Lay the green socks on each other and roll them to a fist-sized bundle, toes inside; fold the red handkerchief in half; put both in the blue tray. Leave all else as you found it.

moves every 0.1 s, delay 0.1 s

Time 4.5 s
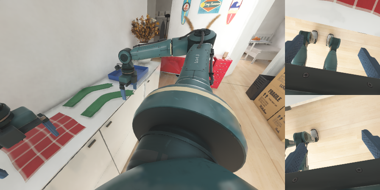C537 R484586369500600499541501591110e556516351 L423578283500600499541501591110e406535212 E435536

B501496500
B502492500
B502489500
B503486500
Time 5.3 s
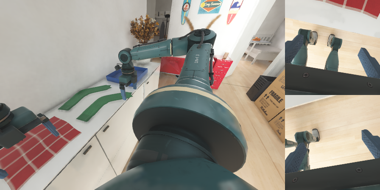C537 R484586369500600499541501591110e556516352 L423578283500600499541501591110e406535213 E435536

B505473500
B505471500
B506469500
B506467501
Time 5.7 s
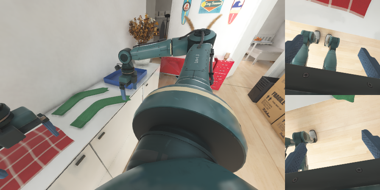C537 R484586369500600499541501591110e556516353 L423578283500600499541501591110e406535214 E435536

B506465501
B506464500
B507463500
B507462500
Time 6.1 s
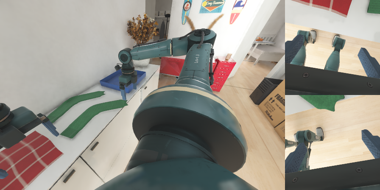C537 R484586369500600499541501591110e556516353 L423578283500600499541501591110e406535214 E435536

B507461501
B507460501
B507461500
B507461500
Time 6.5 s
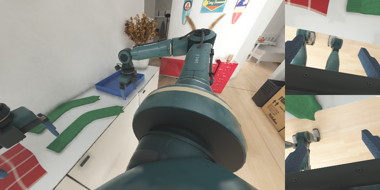C537 R484586369500600499541501591110e556516353 L423578283500600499541501591110e406535214 E435536

B508460500
B508461501
B507462501
B506463501
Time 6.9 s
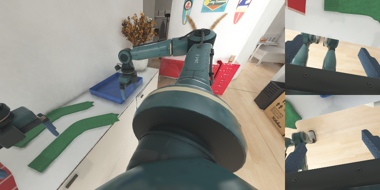C537 R484586369500600499541501591110e556516353 L423578283500600499541501591110e406535214 E435536

B506464500
B506465500
B506467500
B506469500
